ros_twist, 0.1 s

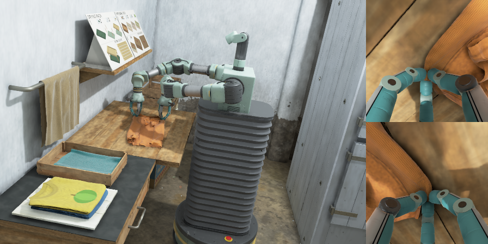R 626 -155 818, -5 8 -100, 53 -84 -10, 2, tips 0 -8 147, 8 6 148, -7 6 147. L 454 -172 817, 3 10 -99, 24 97 10, 3, tips 0 9 147, 8 -5 147, -8 -6 148. Base. Camera 106 1920 1593, 9 -93 -35, -98 -14 11

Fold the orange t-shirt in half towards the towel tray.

right_twist: {linear: {x: -0.003, y: 0.008, z: 0.020}, angular: {x: 0.02, y: -0.06, z: 0.00}}
right_gripper: {position: 0.037}
right_thumb: {thumb_x: 0.000, thumb_y: 0.000, thumb_z: 0.000}
right_index: {index_x: 0.000, index_y: 0.000, index_z: 0.000}
right_middle: {middle_x: 0.000, middle_y: 0.000, middle_z: 0.000}
left_twist: {linear: {x: -0.003, y: 0.007, z: 0.020}, angular: {x: -0.04, y: -0.07, z: 0.00}}
left_gripper: {position: 0.035}
left_thumb: {thumb_x: 0.000, thumb_y: 0.000, thumb_z: 0.000}
left_index: {index_x: 0.000, index_y: 0.000, index_z: 0.000}
left_middle: {middle_x: 0.000, middle_y: 0.000, middle_z: 0.000}
cmd_vel: {linear: {x: 0.000, y: 0.000}, angular: {z: 0.00}}
